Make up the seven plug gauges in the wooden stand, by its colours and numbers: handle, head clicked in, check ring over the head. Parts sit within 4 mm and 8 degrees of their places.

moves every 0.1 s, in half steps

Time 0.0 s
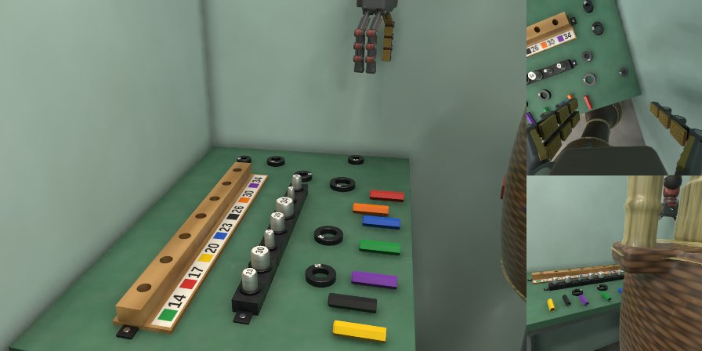C524 R561554520501600500551500586132e605409464

R502496499
B499500505
B498500519
B496499538
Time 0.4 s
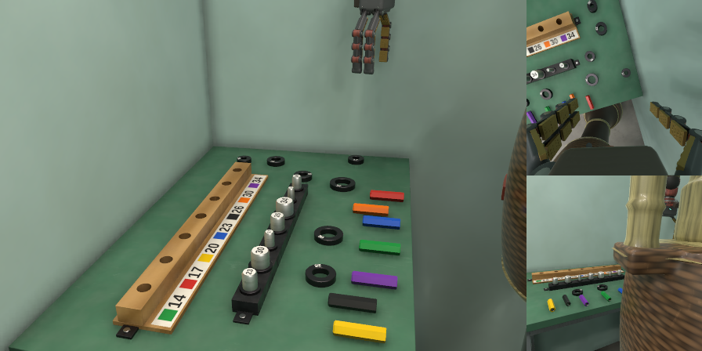C524 R558554517500600499548500588132e605409464

R502496495 B494498554
B492498563
B492498565
B493499560
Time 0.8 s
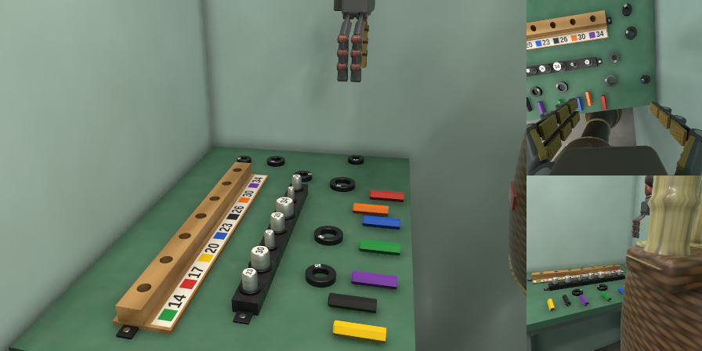C524 R545554499501600500532500595132e601408455

B495499549
B497499531
B498500513
hold
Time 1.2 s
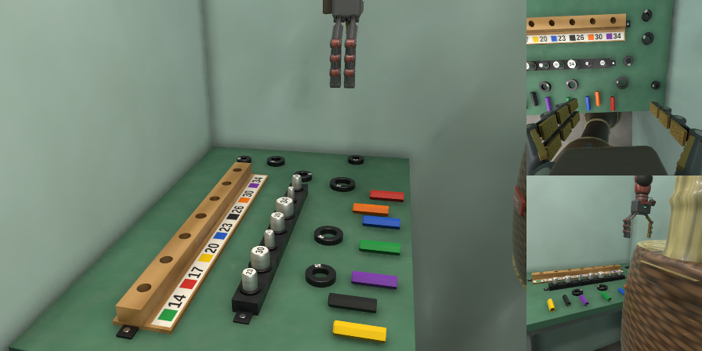C524 R540554490501600500525500597132e598409450

hold
hold
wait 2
R502500499
R502510499e495516503
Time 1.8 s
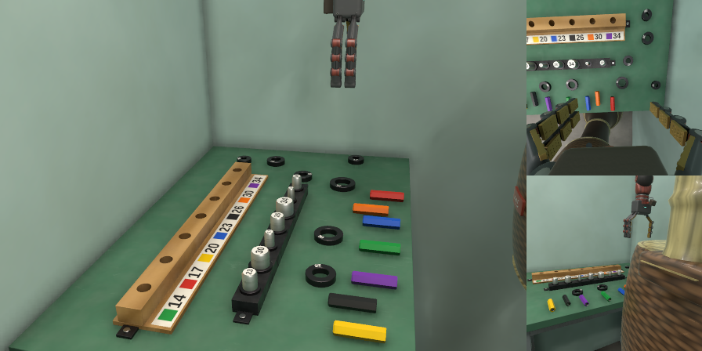C524 R540554491501600500525500597132e599409450

R502522499e495530503
R503536498e494542501
R502542499e493548504
R503552498e490554506
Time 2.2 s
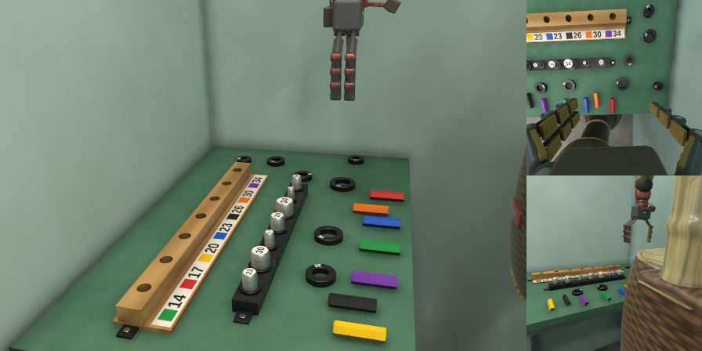C524 R540562491501600500525500597132e598416450

R502548499e491552505
R502546499e493550504
R502540499e494548501
R502542496e494548501
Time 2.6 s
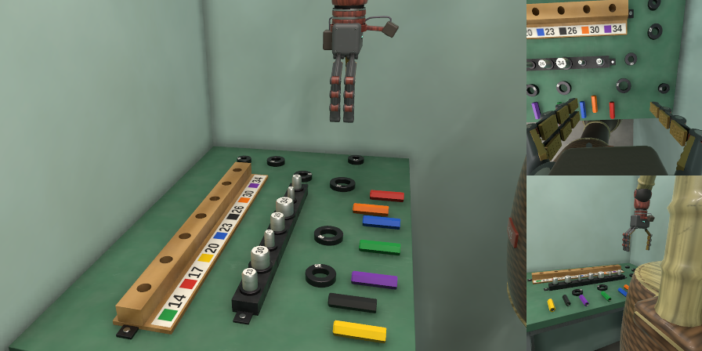C524 R540572491501600500525500597132e598426451

R501538497e496546500
R502538499e495546503
R502538499e495546503
R502540499e493546504
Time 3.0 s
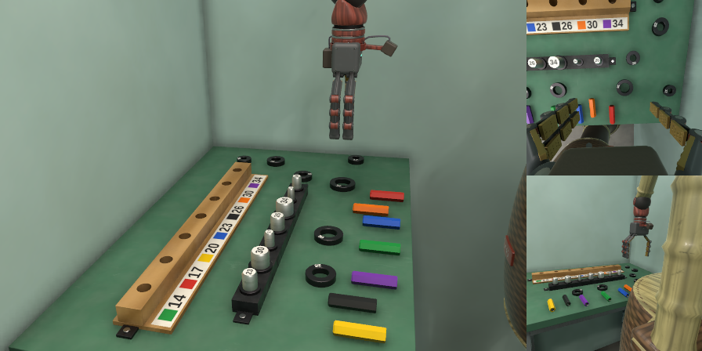C524 R540581491501600500525500597132e598434450

R502538499e495544503
R502536499e495544503
R502534499e497544502
R502538499e495546503
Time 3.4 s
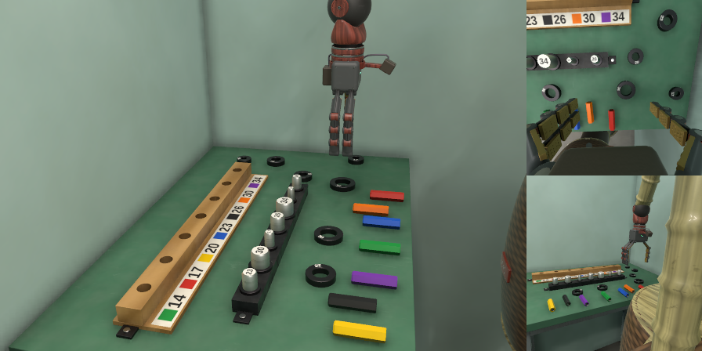C524 R540589491501600500525500597132e598443450

R502538499e495546503
R502538499e495544503
R502532499e496542500
R502524499e499538498
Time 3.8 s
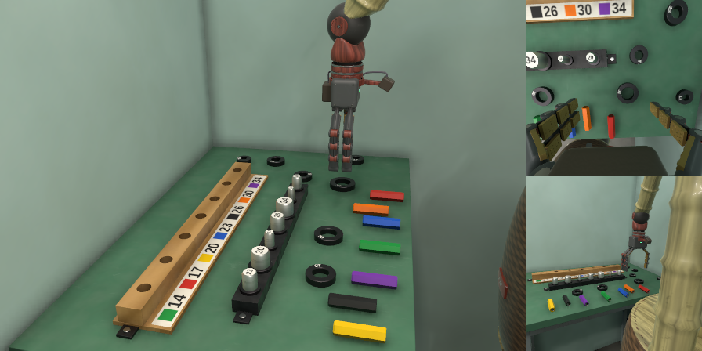C524 R540598491501600500525500597132e598451450

R502512499e499526498
hold
hold
hold
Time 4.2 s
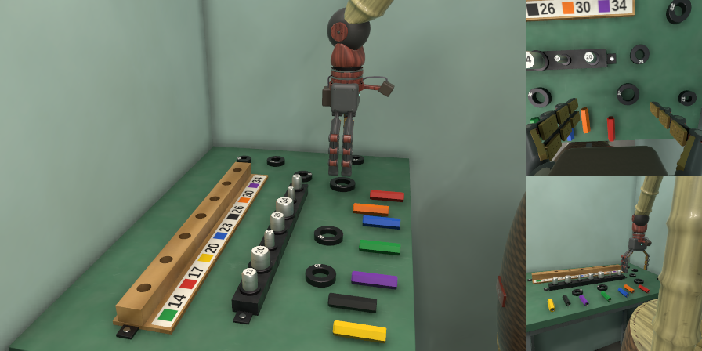C524 R540599491501600500525500597132e599454450

hold
hold
R508482477501500502460
R514468451500500504460
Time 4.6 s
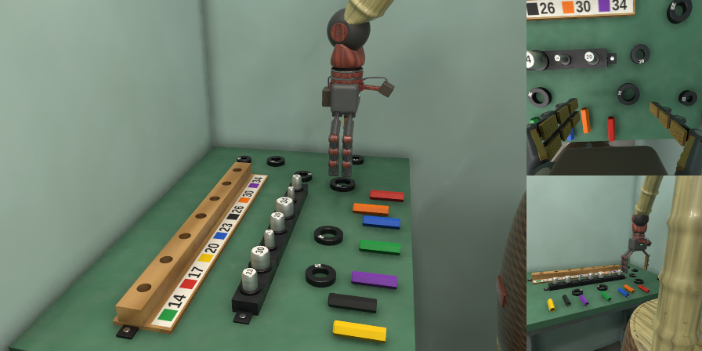C524 R540599490501600500525500597132e600453449

R523470423502500508460
R526488405503500510500
R529500396503500510500
R527504397500500509460
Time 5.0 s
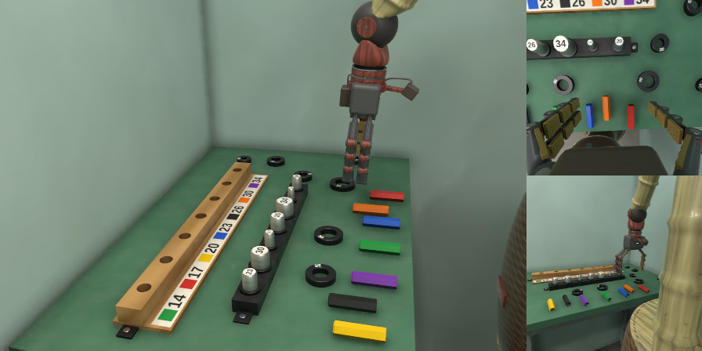C524 R545595472494600503525499597125e609447437

R528504399500500509460
R528504399499498510460
R529504396500498512460
R529502396501500511460
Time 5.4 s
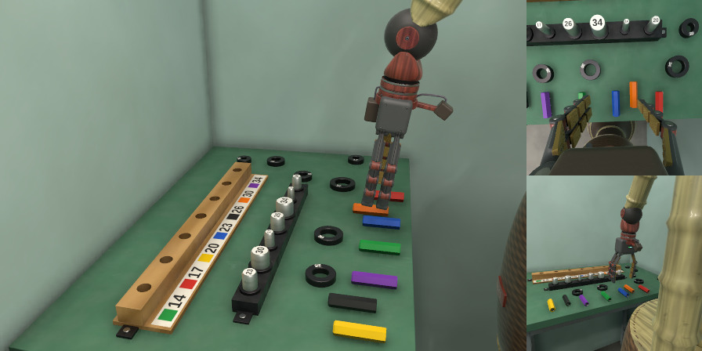C524 R551597451487599504525499597089e618444427

R528504399500500509460
R524508404499500510460
R518518426498500508464
R511524450
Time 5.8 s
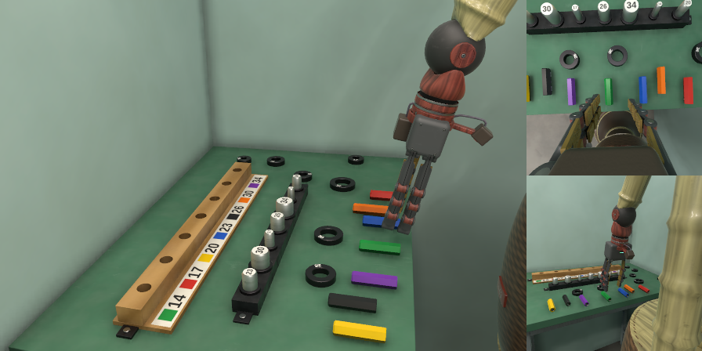C524 R556599432480598506525499597053e625443421

R503518477498498501500
R501508493
R500500500498500501500
hold
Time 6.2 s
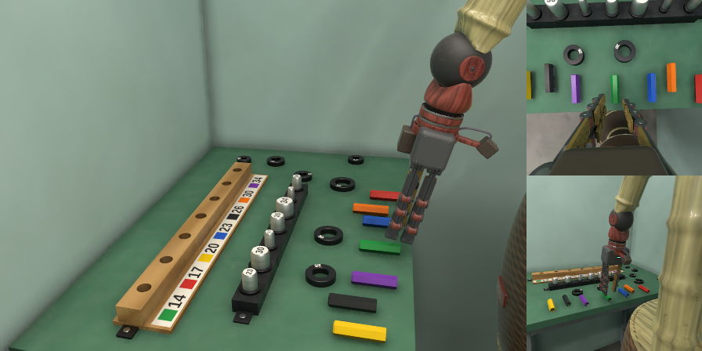C524 R556602429480598506525500597035e623445420

hold
hold
hold
R504496502
R505494502
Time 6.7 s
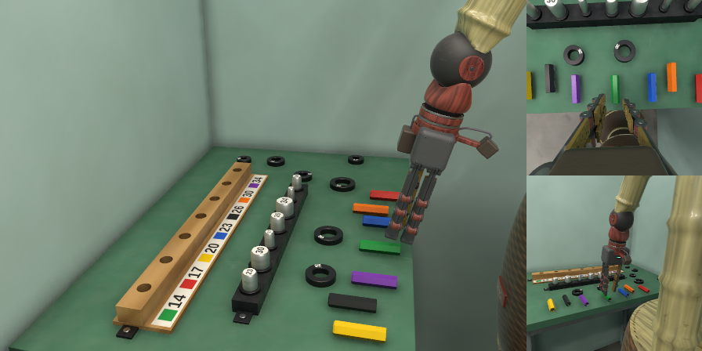C524 R556602429480598505525500597035e623444420

hold
hold
hold
R498514504
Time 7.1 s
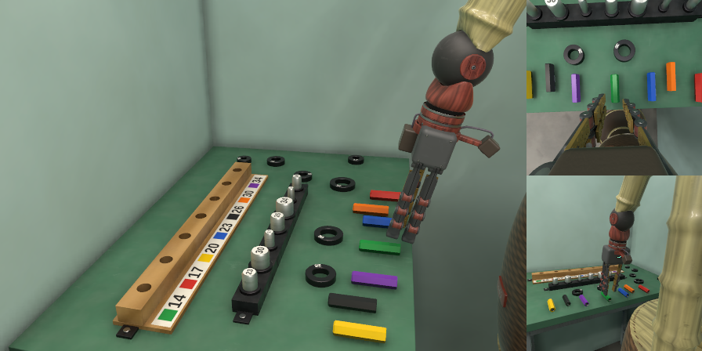C524 R556602429480598505525500597035e623444420

R493530508
R493536508
R494530506501500502480
R498526504
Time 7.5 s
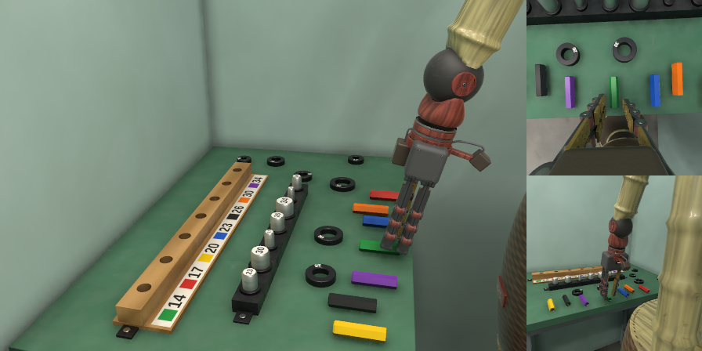C524 R554608430480598505525500597035e616448421

R499522503
R501512502
hold
hold
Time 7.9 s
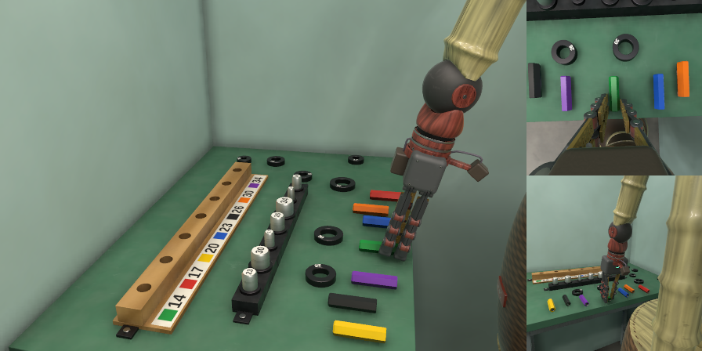C524 R554612430480598506525500597021e613450421

R501498502
hold
R501498502500500500493
R501498502500500500504
hold
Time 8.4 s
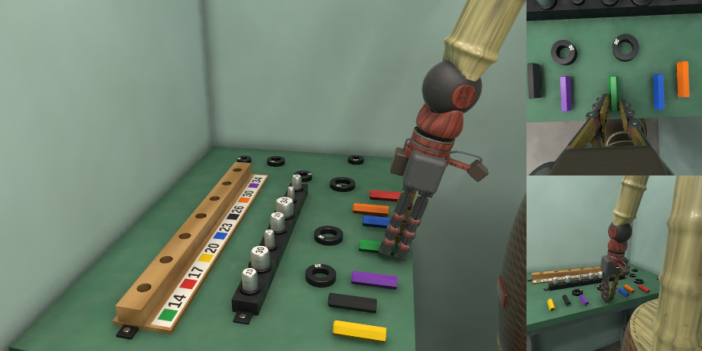C524 R554612430480598506525500597020e613450421

hold
R497464502497502499500
R488430500494506497500
R468418493486512492500
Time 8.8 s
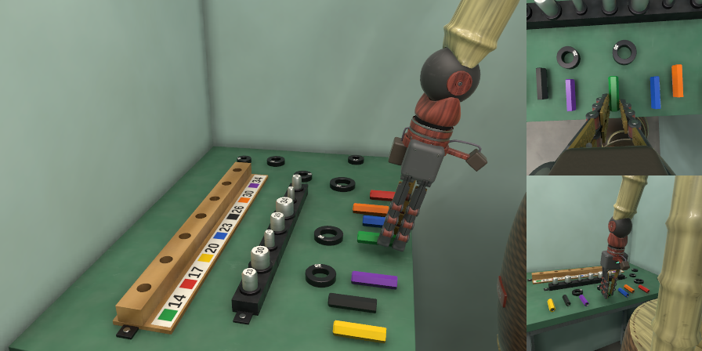C524 R553605430480598504527501596020e616446421

R450430485478518485500
R434448480471522485500
R431468479468524484500
R434480480468524484500
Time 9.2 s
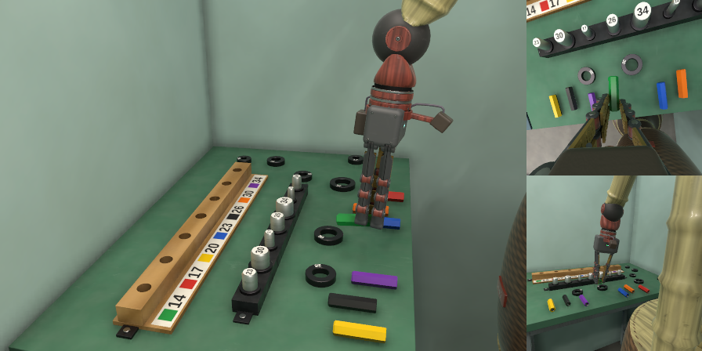C524 R541595426491599489541514590020e611444424

R435482482471524485500
R435482482471524485500
R436484481471524485500
R435484482469524485500
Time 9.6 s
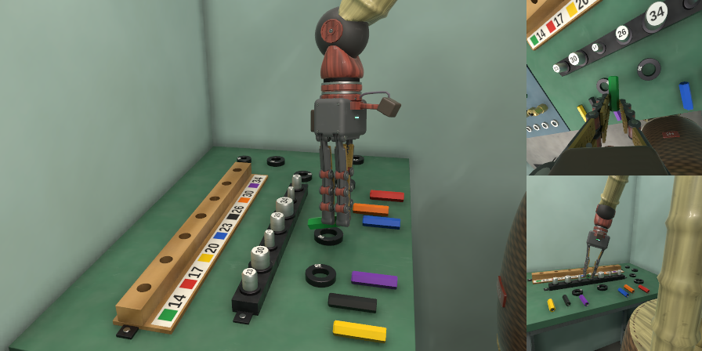C524 R527592422500595470558525578020e597449428

R435484482469524485500
R435484482471524485500
R435482482471524485500
R434482480471524485500
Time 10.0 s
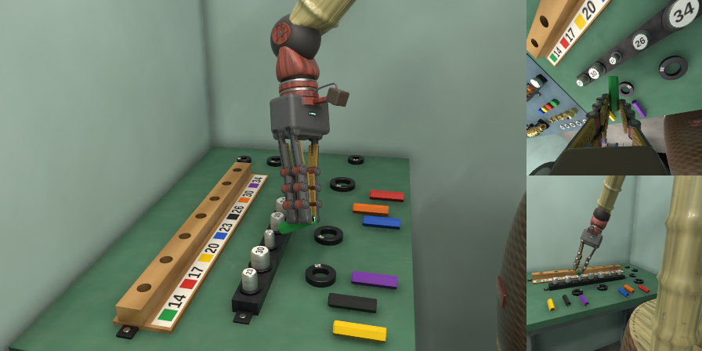C524 R513589418504587450573531560020e584457434

R434482480469524485500
R435484482469524485500
R437484483471524485500
R435482482471524485500
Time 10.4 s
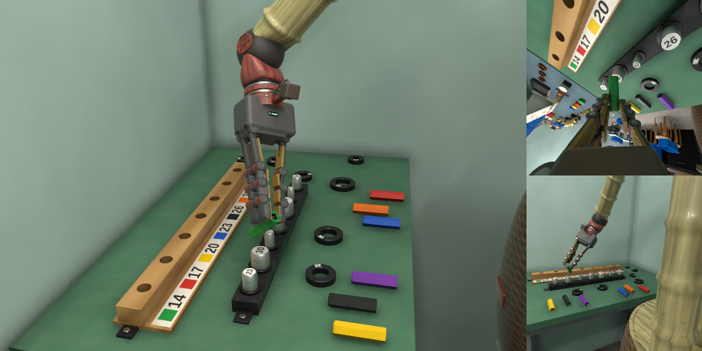C524 R498586414504574433586532540020e572466439

R436482481471526485500
R435484482471526485500
R435482482471526485500
R435482482469524485500
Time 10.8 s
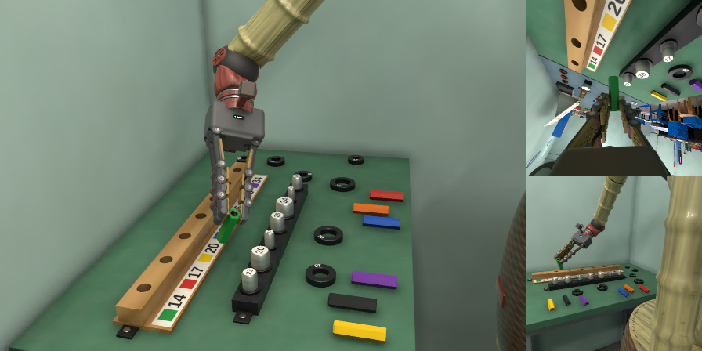C524 R484583410499559419594527518020e563475443

R435482482469524485500
R435482482471526485500
R436484484471526485500
R436484484471526485500
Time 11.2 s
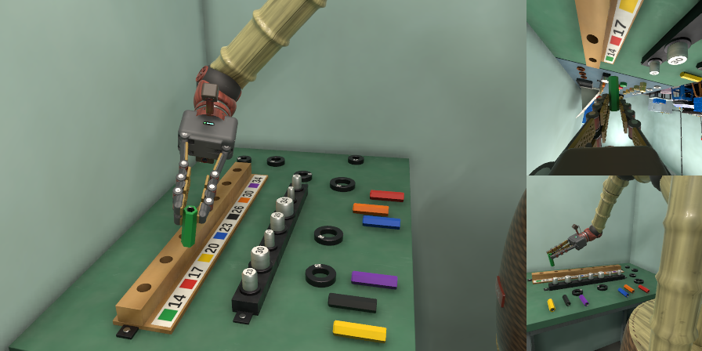C524 R470580406490541409598517498020e556485445

R433488483471526485500
R435504482471524485500
R443526484473522485500
R462546489481516490500
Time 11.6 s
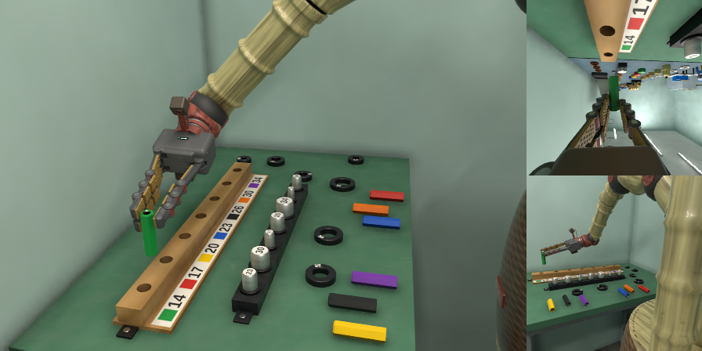C524 R458580403481526406598505482020e549497446

R481552495491510496500
R497538499
R504518500
hold
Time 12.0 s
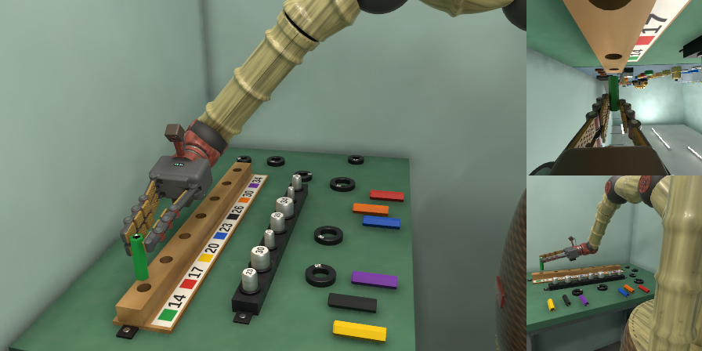C524 R454590402476521405597501475020e546504446

R503498501
hold
hold
hold
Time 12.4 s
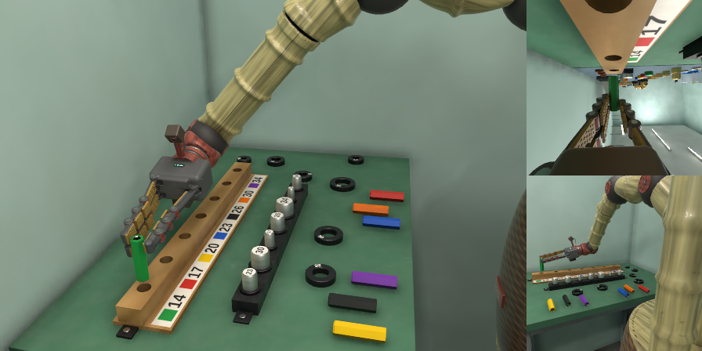C524 R453590401476521405597501475020e546504446

hold
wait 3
R504494500
hold
hold
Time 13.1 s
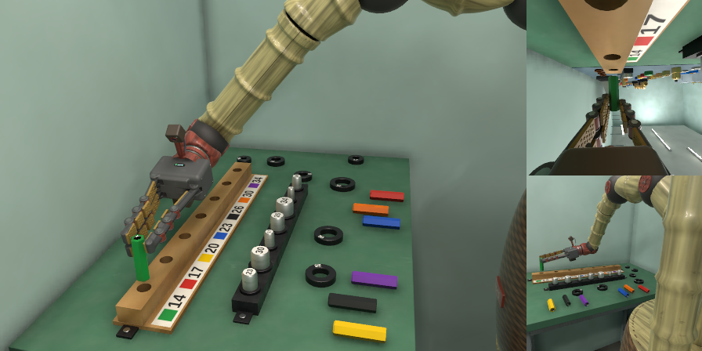C524 R454590401476521405597501475020e546504446

hold
R502504499
R503512494502500499500
R503516494
R503516498
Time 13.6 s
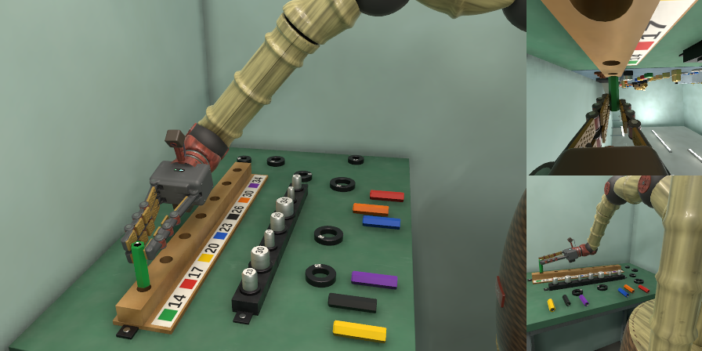C524 R454592400476522406597500476020e545505445

R503520501
R504524502
R503528501
R503524501
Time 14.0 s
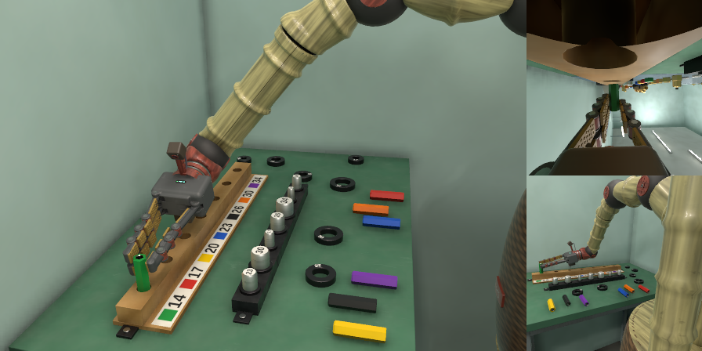C524 R454598400476522406597501475020e544509446

R503514501
hold
hold
R503496501500500500510
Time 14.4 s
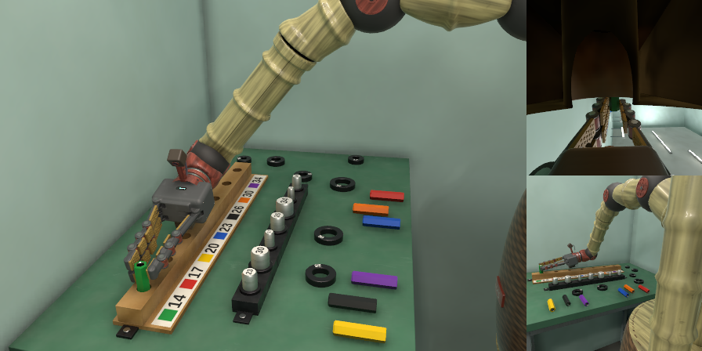C524 R454600400476522406597501475020e543511446

R503496501500500500508
hold
hold
hold
hold
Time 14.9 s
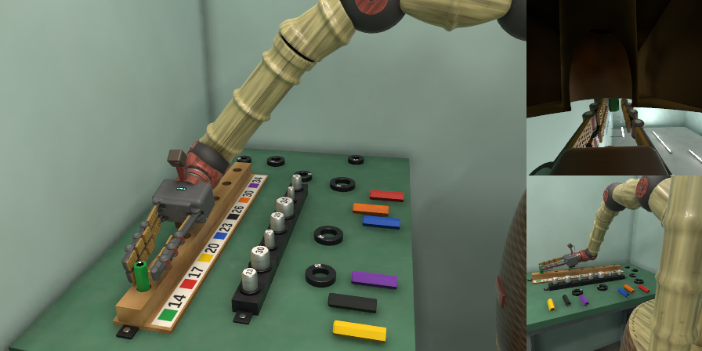C524 R454600400476522406597500475028e543511446

hold
hold
R507466517
R518442531503498501507
R542444545513490506500
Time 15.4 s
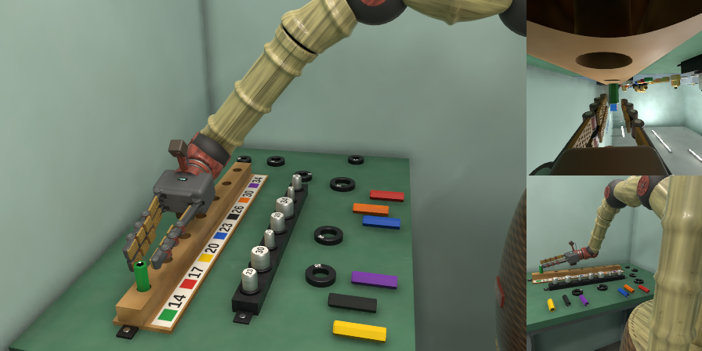C524 R455595403476523406597501475028e546507447

R569472548523482512500
R580492551528476516500
R581500550528474516500
R581504550528474516500
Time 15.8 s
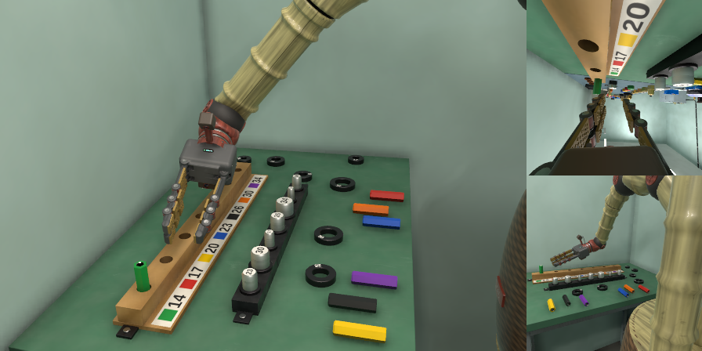C524 R470592413486537408599514491035e552495451

R581502550529474515500
R581502550529474515500
R582502552529474515500
R582504552529476515500
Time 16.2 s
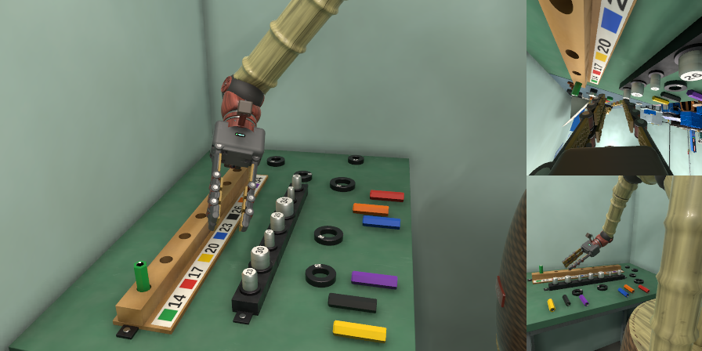C524 R486593424495553416596525511035e561484453

R580502551529476515500
R581504550529474515500
R580504551529474515500
R580502551529474515500
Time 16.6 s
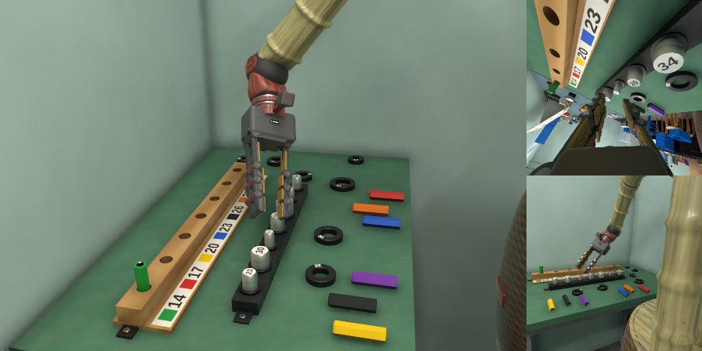C524 R500594433500567426590532529035e570473453

R580502551529474515500
R581502550531474515500
R581502553532476516500
R581502553530476517500
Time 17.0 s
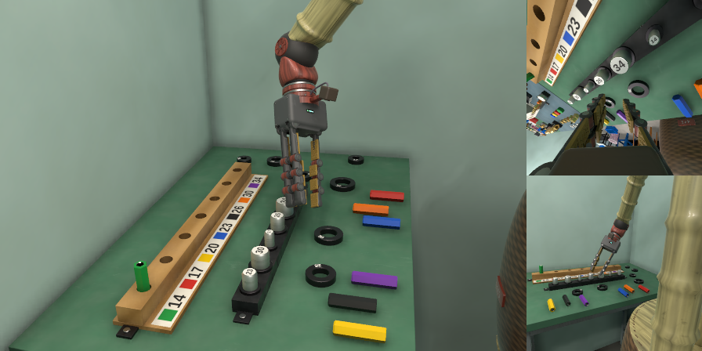C524 R518595445503583444578533553035e582463450

R580502551529476515500
R580504551528474514500
R580502551531474515500
R580502551531476515500
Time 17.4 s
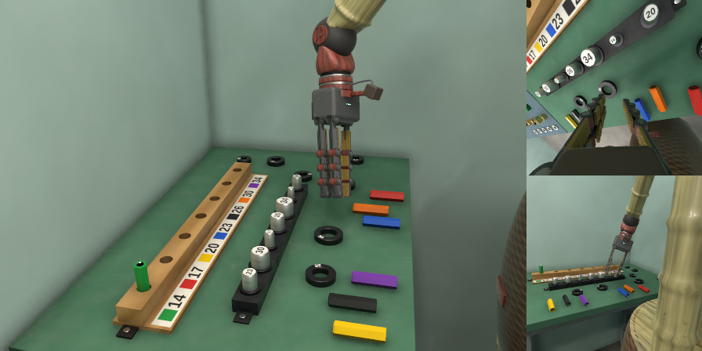C524 R534596455500592462564530571035e596455446

R580500551529476515500
R580502551529476515500
R578502552531476515500
R578502552531476515500
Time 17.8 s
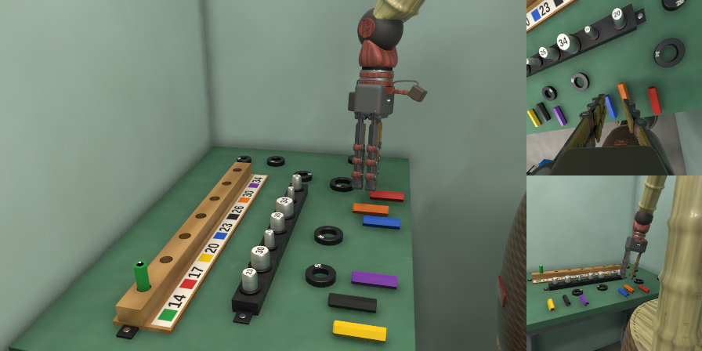C524 R550597466493598481548520586035e610449442

R578500552531476515500
R580502551529476515500
R576504549528476514500
R559516540524482510500
